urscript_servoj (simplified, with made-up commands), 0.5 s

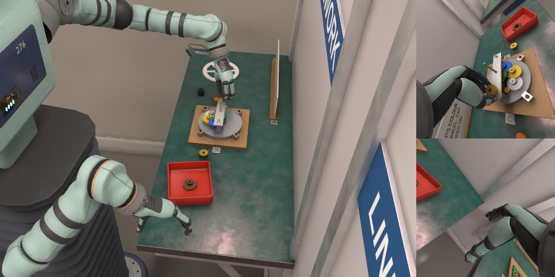R joints 17 14 -22 126 49 -118 58, 409 -114 163, 0 0 -100, 96 26 0, 81, tips 13 -10 103, 18 89 104, 3 90 105. L joints 8 58 -5 84 109 -75 -35, 423 446 91, 1 0 -100, -68 74 0, 17, tips 15 -25 104, 20 -57 106, 4 -52 104. Torso joints 334. Base. Camera 614 -592 928, -16 70 -70, 97 23 1
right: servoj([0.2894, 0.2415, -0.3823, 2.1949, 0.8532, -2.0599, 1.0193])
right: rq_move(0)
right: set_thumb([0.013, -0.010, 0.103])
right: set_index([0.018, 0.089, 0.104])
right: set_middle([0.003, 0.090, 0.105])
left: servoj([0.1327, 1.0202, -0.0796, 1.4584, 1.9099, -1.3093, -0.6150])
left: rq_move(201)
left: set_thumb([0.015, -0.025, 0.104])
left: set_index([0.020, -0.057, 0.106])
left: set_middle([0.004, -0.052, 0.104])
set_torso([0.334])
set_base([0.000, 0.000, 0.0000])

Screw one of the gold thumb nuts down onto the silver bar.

left: servoj([0.1032, 1.0284, -0.0771, 1.5032, 1.8558, -1.2565, -0.5242])
left: rq_move(180)
left: set_thumb([0.015, -0.022, 0.104])
left: set_index([0.020, -0.062, 0.106])
left: set_middle([0.004, -0.056, 0.105])
